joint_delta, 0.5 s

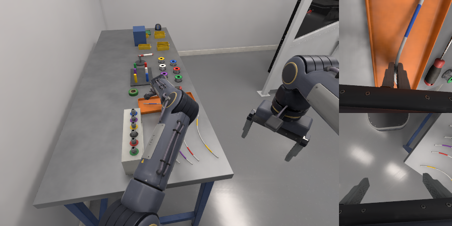R joints -46 38 -8 66 -11 89 41, 442 53 278, 0 0 -100, 0 100 0, 110. L joints 10 65 -69 53 67 51 -106, 624 588 29, 43 17 -89, 55 73 41, 5. Torso joints 504. Camera 36 57 674, 55 49 -67, 66 -75 0

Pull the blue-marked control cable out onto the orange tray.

L502501500497499502502515
